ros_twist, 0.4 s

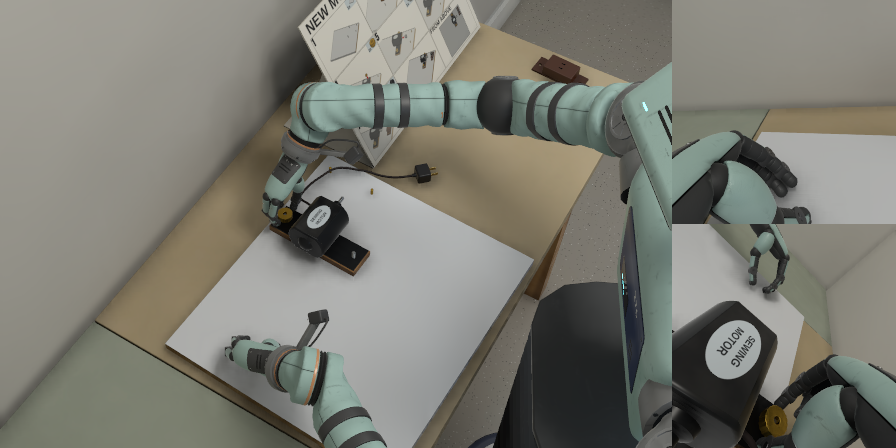R 573 -305 47, 0 0 -100, 64 77 0, 16, tips 11 19 105, 14 59 106, 5 37 64. L 586 -68 33, 6 -62 -78, -100 -8 -2, 20, tips 12 -23 104, 17 -55 105, 3 -56 105. Base. Camera 393 618 1336, 6 -58 -82, -99 -10 0

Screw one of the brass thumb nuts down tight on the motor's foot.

right_twist: {linear: {x: 0.000, y: 0.000, z: 0.000}, angular: {x: 0.00, y: 0.00, z: 0.00}}
right_gripper: {position: 0.001}
right_thumb: {thumb_x: -0.014, thumb_y: 0.029, thumb_z: -0.002}
right_index: {index_x: 0.015, index_y: -0.029, index_z: -0.005}
right_middle: {middle_x: 0.000, middle_y: 0.000, middle_z: 0.000}
left_twist: {linear: {x: 0.000, y: 0.000, z: 0.000}, angular: {x: 0.00, y: 0.00, z: 0.00}}
left_gripper: {position: 0.030}
left_thumb: {thumb_x: 0.000, thumb_y: 0.000, thumb_z: 0.000}
left_index: {index_x: 0.000, index_y: 0.000, index_z: 0.000}
left_middle: {middle_x: 0.000, middle_y: 0.000, middle_z: 0.000}
cmd_vel: {linear: {x: 0.000, y: 0.000}, angular: {z: 0.000}}
